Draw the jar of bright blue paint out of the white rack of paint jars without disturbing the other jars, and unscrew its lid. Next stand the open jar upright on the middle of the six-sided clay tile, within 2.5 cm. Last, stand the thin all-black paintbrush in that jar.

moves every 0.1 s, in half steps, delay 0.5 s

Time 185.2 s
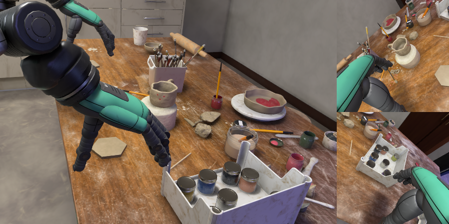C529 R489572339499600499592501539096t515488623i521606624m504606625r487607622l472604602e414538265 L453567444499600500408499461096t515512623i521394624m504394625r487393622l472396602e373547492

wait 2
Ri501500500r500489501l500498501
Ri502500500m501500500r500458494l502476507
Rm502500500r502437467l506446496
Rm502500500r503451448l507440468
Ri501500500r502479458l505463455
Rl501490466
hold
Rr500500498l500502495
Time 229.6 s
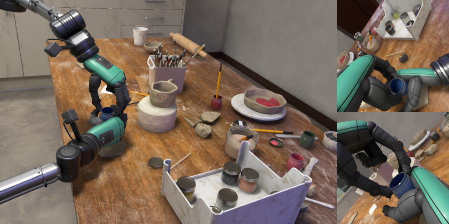C529 R466605431470505595595492531028t515523625i521567625m504566625r488567622l472569609e397598320 L470595418499600501402499521029t515477624i524432625m506433625r490457555l478458550e387541484

R505498486t500485498i500513499m500517500r500519499l500511495
R507498484i500508499l500508496
R508498477i500505499l499507496
R511498463r500501500l499505497
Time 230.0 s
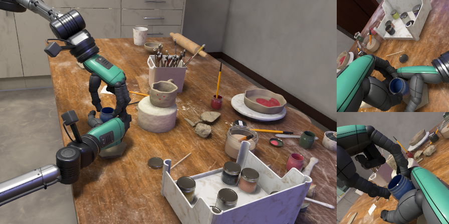C529 R466605429470506595595492531066t515506625i521587626m504587625r488585622l472589609e397598319 L470595418499600501402499521029t515477624i524432625m506433625r490457555l478458550e387541483

R516498449
R523496434
R526492420
R529488408
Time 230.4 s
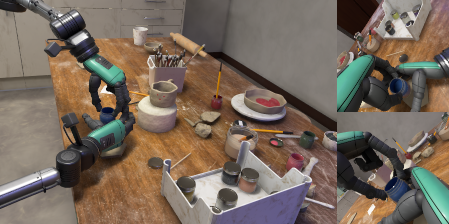C529 R468604426470506595595492531096t515489623i521604625m504606625r488606621l473600605e397597317 L470595418499600501402499521029t515477624i524432625m506433625r490457555l478458550e387541483

R529484406e502482452 L500506500
R529480412e505480454 L500518500
R526480424e505484462 L500532498
R521484437e504488472 L500542500
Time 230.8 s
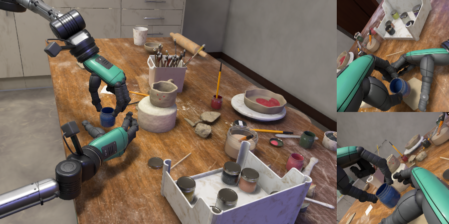C529 R471604414470506595595492531096t515488623i521606624m504606625r488607621l472601604e396596310 L470595418499600501402499521029t515477624i524432625m506433625r490457555l478458550e387541483

R515488457 L500546500498502500500
R508492478 L500544500
L498540500
L498532500
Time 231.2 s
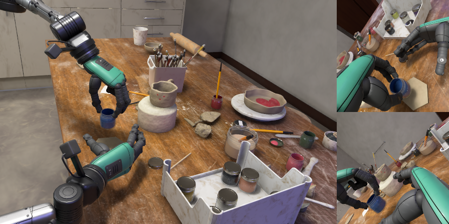C529 R478600393470506595595492530096t515488623i521606624m504607625r488607621l472601604e396592300 L471599418499600501402499521029t515477624i524432625m506433625r490457555l478458550e387542483

L500522500e500504498
hold
L500500500500500498500
hold
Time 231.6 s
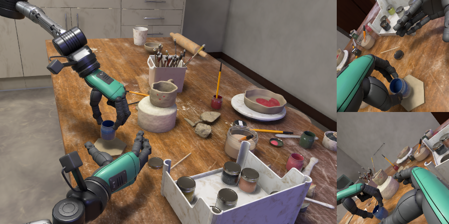C529 R480598387470506595595492531096t515488623i521606624m504607625r488607621l472601604e396591298 L470607417499600500402499522029t515477624i524432625m506433625r490457555l478458550e386547482

hold
hold
L500502500
L500504500
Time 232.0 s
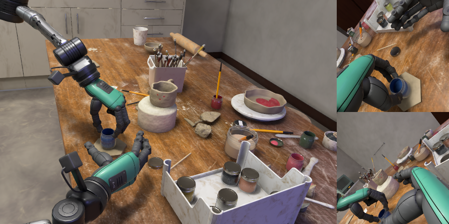C529 R480598387470506595595492531096t515488623i521606624m504607625r488607621l472601604e396591298 L471611417500600500402500522029t515477624i524432625m506433625r490457555l478458550e386547482

L500506500
L500508500
L500508500
L500500500
L498498500
